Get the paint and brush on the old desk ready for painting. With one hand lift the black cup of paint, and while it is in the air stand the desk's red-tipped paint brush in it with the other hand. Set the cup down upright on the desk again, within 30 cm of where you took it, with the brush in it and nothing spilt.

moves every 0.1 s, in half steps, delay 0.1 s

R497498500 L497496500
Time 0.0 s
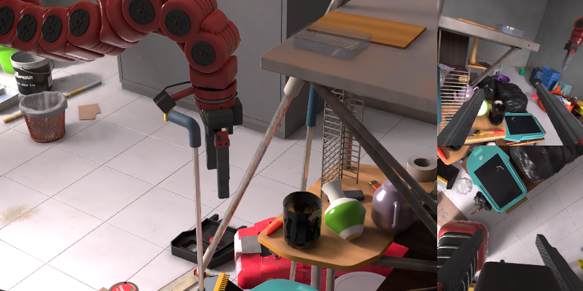C531 R493668501500600500520500402080e448606518 L498662643554507416423464448080e424626688

R502496507503498497500 L504496496500496500500
R507498517505494494492e498508490 L511498488504494501495
R516498536513486488500e489514479 L524502473509486502500
R524498551519478482493e483522466 L536506460514480505490
R532498572527470476500e475532453 L549514439519472509500
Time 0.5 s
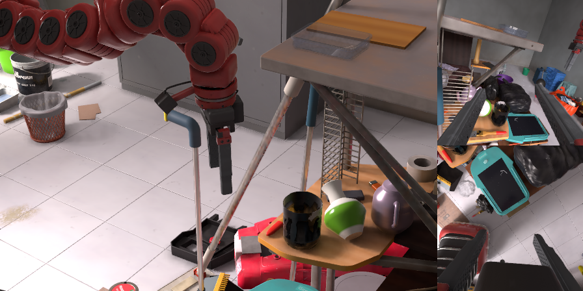C531 R495668504503600504524503403066e447606517 L501662641557509418425465444070e426623688

R533498589531464469493e471544442 L558520426523468510493
R535498601533462466500e467558441 L565532416528466511500e551440398
R530498607533462463500e466560451 L563544412528468511500e529476386
R526496612533462460493 L563550412526468510494e504510388
R525492619532462456500 L564550410526468510500e488536390
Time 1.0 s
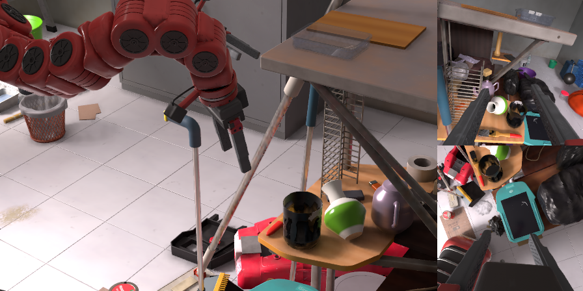C531 R503668523522594527550513414051e440616506 L514669624573526436443472423057e435611669

R520490622531462453493 L569544414526466510496
R517490628530464449500 L572536422530466511500
R513488624528468450494 L571532435532464512496
R508490617524472452500 L568526448535464512500
R506490602522476458500 L553516456535464512495
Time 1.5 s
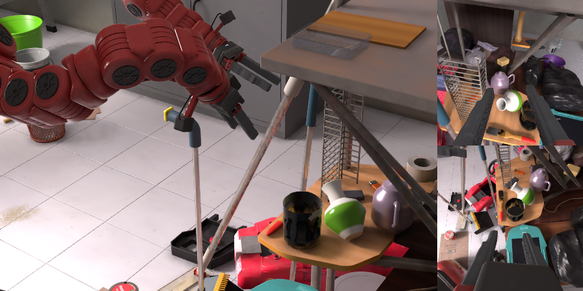C531 R507667547540577550572508431038e432629505 L528678609581542460462486409049e434619648

R502490579515482465500 L530498452535466515500
R499494555510488477500 L509480454529468515495e473534377
L494470465519476512500e460536392
R498496514504496493497 L489464479510484507500e458544400
R497498506503498497497 L485468492504490504500e455548401
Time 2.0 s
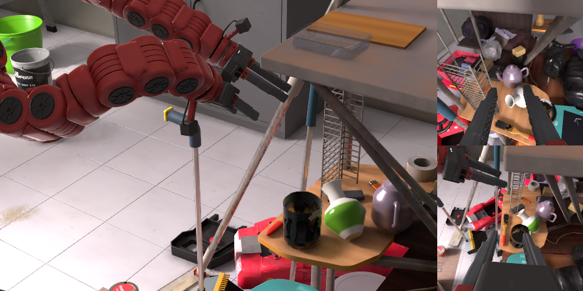C531 R507666557547566559578500438038e429636508 L531677599582554481478500402039e431625631

L479478497503494505500e457544398
L471486496
L470486495502494504500
L473482494503494503500
L474476496503494503497
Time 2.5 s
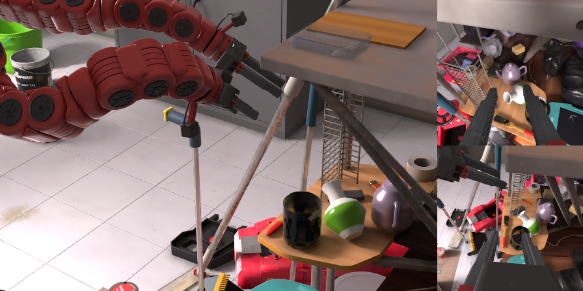C531 R507666558547565560579500438035e429637508 L527672597581557485481500402039e422631611

L462466485502496504500
L451452483500496506500
L446452479
Re503498503 L454460486500496506500e473496443
Re500498503 L470476492e485500468
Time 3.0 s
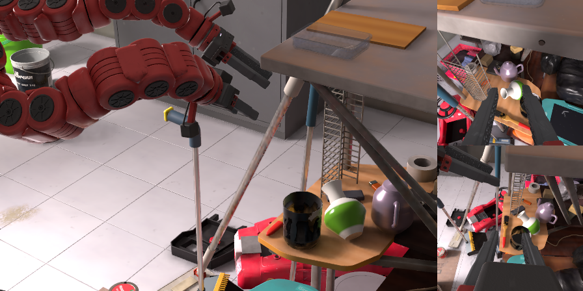C531 R507666557547565560579500438035e429637508 L519665593579560486482500402036e415629598

L486484501e495502485
Re501496501 Le501502496
hold
hold
hold
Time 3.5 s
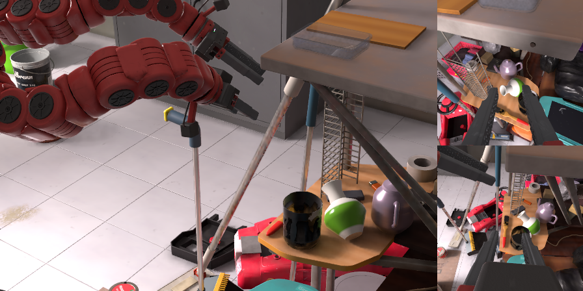C531 R507666558547565560579500438035e428636508 L517664593578561487483500401036e414629596

Re503502500 L499500501e503504503
R497506503e503510500 L499506501e503510503
R497516503e503520500 L499518501e503520503
R499530501e501534501 L497530503e501534501
R497542500e502544504 L497542503e502544504
R497554500e500554503 L497554503e502554504
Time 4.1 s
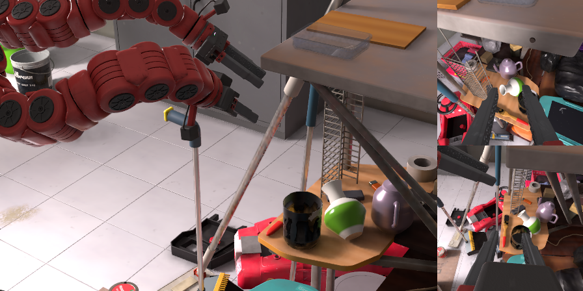C531 R507669558547565560579500438035e428640508 L518667593578561487484500401036e414633596

R497564500e500560503 L497562500e502562504
R499564501e500564503 L497564503e502564504
R499560501e502562504 L497560503e502562504
R499554501e502558504 L497556503e502560504
R496550502e501554501 L497550500e503556503
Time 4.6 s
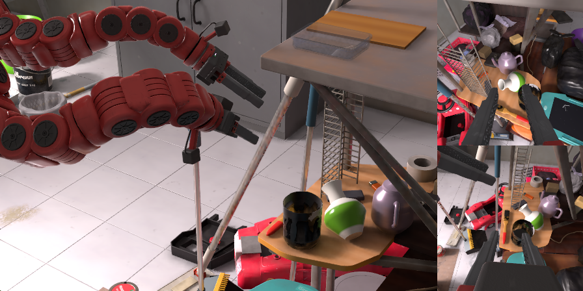C531 R507682557547565560579500438035e428652508 L518679593578561487484500401036e414645596

R496552502e501556501 L497552500e503558503
R496558502e501560501 L497556500e503560503
R499560501e503564503 L497560503e502564504
R499560501e503564503 L497560503e502566504
R499558501e503564503 L499560501e503566503
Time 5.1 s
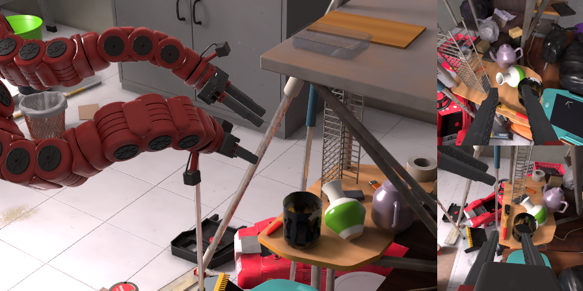C531 R507693558547565560579500438035e428664508 L517691593578561487484500401036e414656596

R499558501e503562503 L497558500e503564503
R497558500e501560501 L497558500e503564503
R497560500e501562501 L497560500e500564503
R497558500e501562501 L497558503e503564503
R499558501e503562503 L497558503e503564503
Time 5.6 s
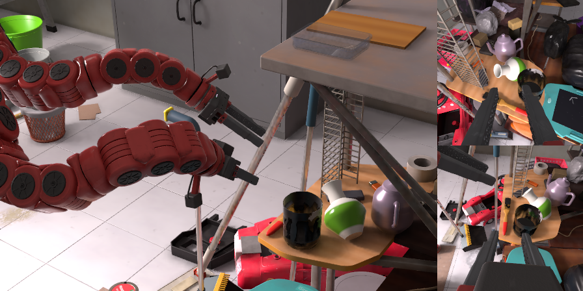C531 R507705558547565560579500438035e428676508 L517703593578561487484500401036e414669596

R499560501e503562503 L499558501e502564504
R499560501e503562503 L499560501e503564503
R499558501e503560503 L499558501e503562503
R497554500e503558503 L499554501e503560503
R497550500e501554501 L497548500e501554501
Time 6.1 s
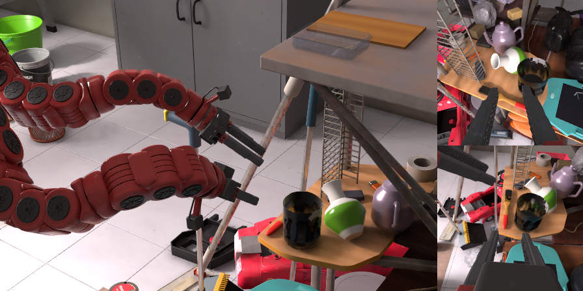C531 R507717557547565560579500438035e428688508 L518715593578561487484500401036e414681596

R497542500e503550500 L497540500e501550501
R499530501e506540500 L497530500e503538500
Re504526501 Le501526501
hold
hold
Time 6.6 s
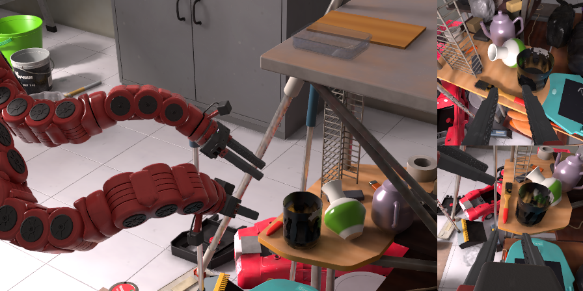C531 R507725557547565560579500438035e429695507 L517722593578561487484500401036e414688596

hold
hold
L509502492
Re503500503 L523504483e525514514
L545506471e547512526
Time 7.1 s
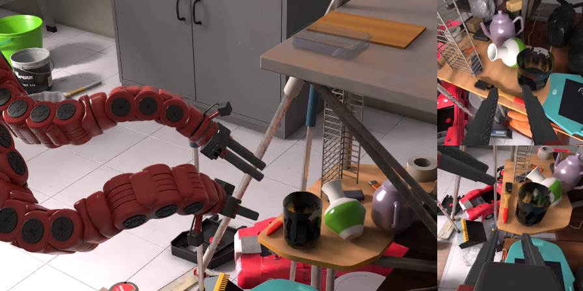C531 R507725557547565560579500438035e429695507 L518723592578561487484500401036e415688596

L563508460499502499500
L571518459
L573526466
L564536477
L556536486
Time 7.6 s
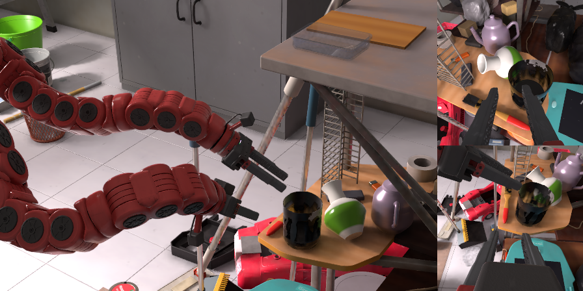C531 R507725557547565560579500438035e428695507 L532727584579560487483500401036e430688604

L549540493
L546536493
L541534496
L535528497
L523514499
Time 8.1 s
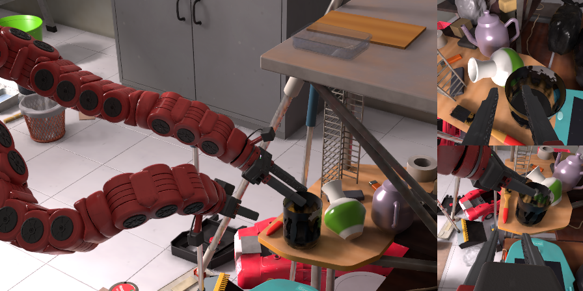C531 R507725558547565560579500438035e428695507 L542735582578561486483500401036e442683608

hold
hold
L499496499500500500464
L499496501
hold
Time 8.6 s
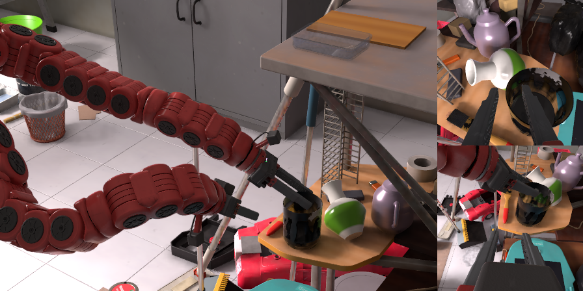C531 R507725557547565560579500438035e428695507 L543736582578561486483500401021e444681608

hold
hold
hold
L499498501
hold
hold
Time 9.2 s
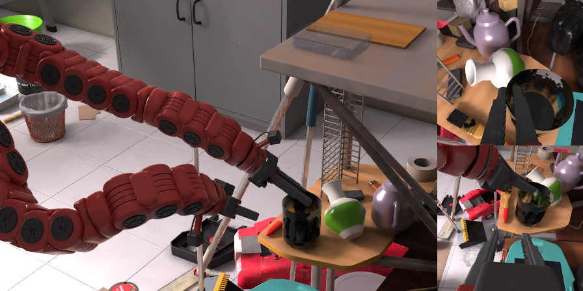C531 R507725557547565560579500438035e428695507 L543735582578561486483500401010e444680608

hold
hold
L497484500497500500500e505486507
L496470502496500502500e505466515
L491446508492500503500e506448532
L478432515489498506500e492456539
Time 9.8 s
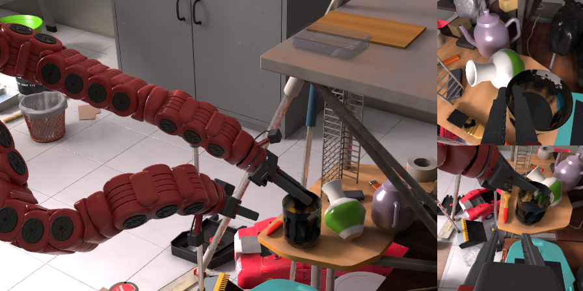C531 R507725558547565560579500438035e428695507 L543734582578561486483499401009e445679609

L454436537489498506500e460480553
R497498503 L432448555490496505500
R499500504 L433462560493496502500
R500502508 L448468550494496500500e434526511
R503506511 L460478542e445538478
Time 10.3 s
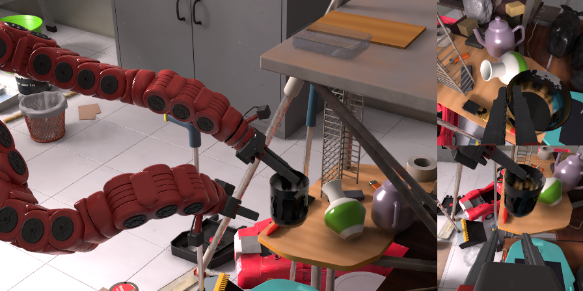C531 R507725558547565560579500438035e429695508 L534723590576563484485492401009e434677618

R505508512 L464488537499496499500e449542457
R505508512 L460500542500494500500e453542447
R510512519 L453500547e452536443
R516520530 L439500556501494501500e447530442
R524532545499502499500 L429500568501494501500e446526444
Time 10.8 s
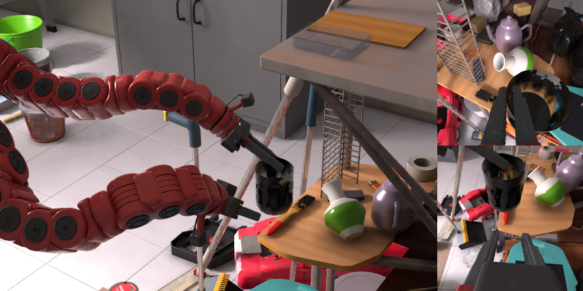C531 R509727560547565560579500438035e430696510 L527721598577562485487491401009e424684609

R532544561 L416504575501492501500
R538552574e521516543 L414502581500492500500e448538465
R544562583e537524584 L415502580501492501500e455546481
R549570587e541524593 L422498572501492501500e463548496
R546574581499502501500 L438490557
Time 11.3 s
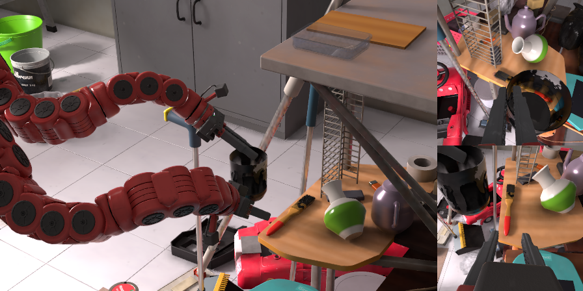C531 R516737573547565560578500438035e437701524 L512722613577563488492491401009e413690602

R541568571 L453490544501496499500
R533554551 L470492527
R523544537 L484496515
R514526520
hold
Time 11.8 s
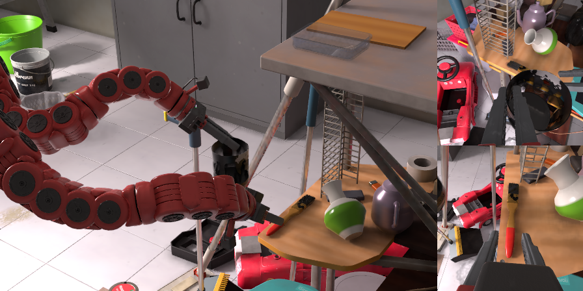C531 R524749585547566559578501438035e442703536 L504721620577563490495491401009e410692603

R502502504 L497498500
hold
hold
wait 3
R496496502 L496494502
R496494502
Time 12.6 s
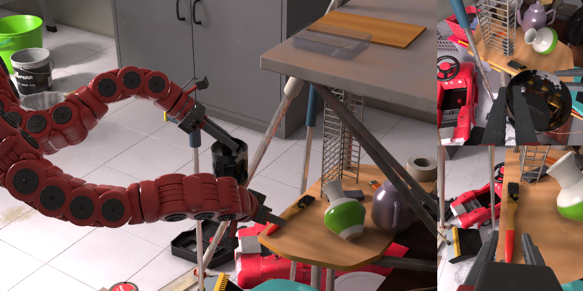C531 R524750586547566559578500437035e442703537 L504721620577563490494492401009e410692603

hold
hold
R499496501499500499500
hold
hold
R497498500
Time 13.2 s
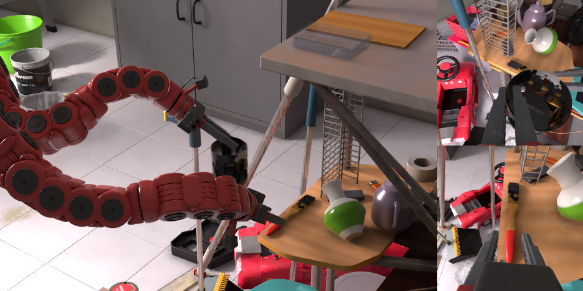C531 R524750586548566558578500437035e442703537 L504721620577563490494492401009e410692603

R499502499
R500506500
R500510500500498500500
R500510500
R499512499
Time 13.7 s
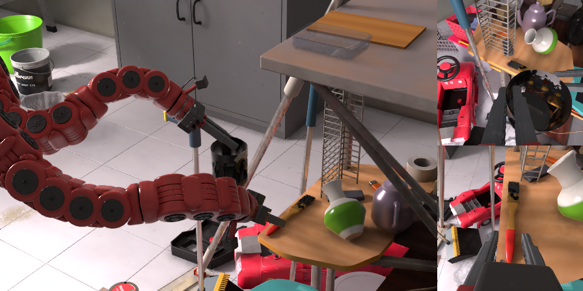C531 R524751586548566559578499437035e442704537 L504721620577563490494492401009e410692603

R499510499
R500512500
R500510500
R500510500
R499510501
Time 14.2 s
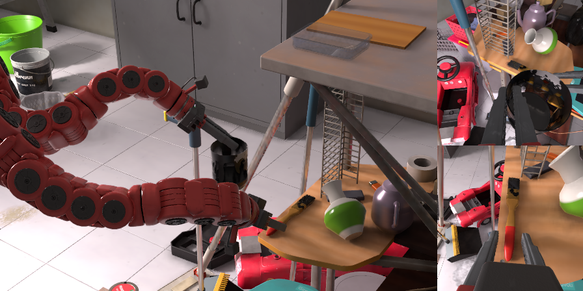C531 R525754585547566559578500438035e443705538 L504721620577563490494492401009e410692603

R499512501
R499512501
R499514499
R499498501
hold
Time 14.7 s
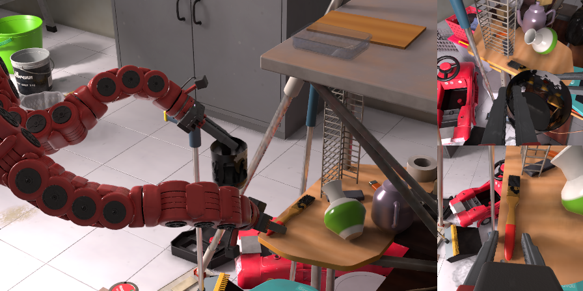C531 R525755585547565559578500438035e443705538 L504720620577563490494492401009e410692603

R499498499
hold
hold
hold
R499496499500500500465
hold
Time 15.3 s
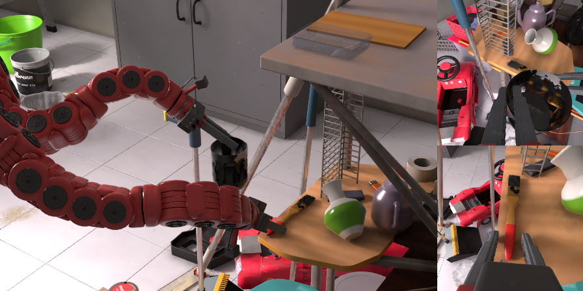C531 R525755585547566559578500438035e443705538 L504721620577563490494492401009e410692603

hold
R499496501
hold
hold
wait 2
R496482499497498497500
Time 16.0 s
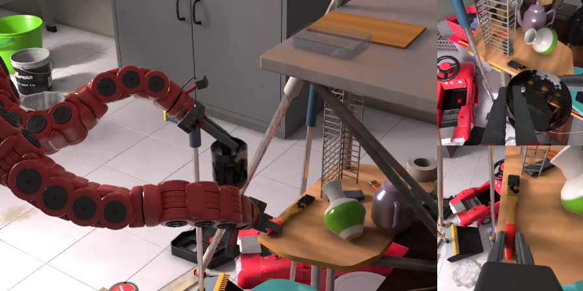C531 R525755585547566559578500438015e443705538 L504721620577563490494492401009e410692603

R493466493495496493500
R487440488491490489500
R479418484488484484500
R473396479482476476500
R468376479476470470500
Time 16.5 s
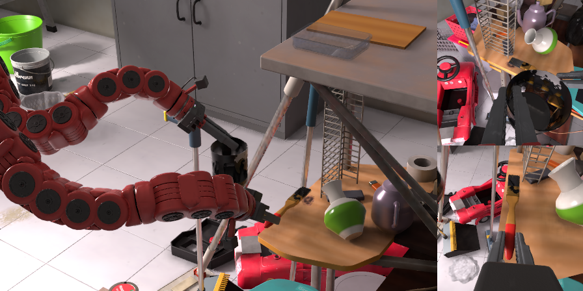C531 R522744583548566557582490443015e440702533 L504721620577563490494492401009e410692603

R458370481471466466500
R456366480468464464500
R452366481467462462500
R454366480465460461500e494430449
R455366484462456458500
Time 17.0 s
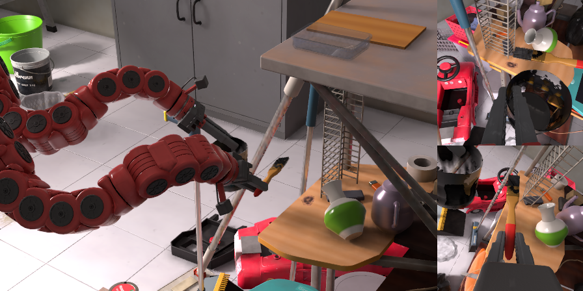C531 R515722579551566555586462466015e437695525 L504721620577563490494492401009e410692603

R456366490456452456500
R459368498450446450500
R461378508445442448500
R467390519442440445500
R473404527440438444500
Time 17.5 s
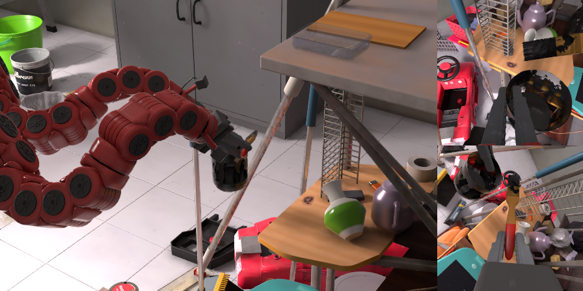C531 R506695578554567550570431516015e438677518 L504721620577563490494492401009e410692603

R476418535437438444500
R480432541436438445500
R484442545435438447500
R486448549436440448500
R490458547442444454500
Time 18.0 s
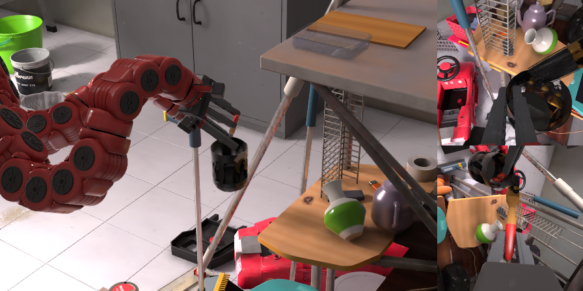C531 R503683585559567545530430565015e440668522 L504721620577563490494492401009e410692603

R493468544448450459500
R495476536459460468500
R494484527469472478500
R495488517481484485500
hold
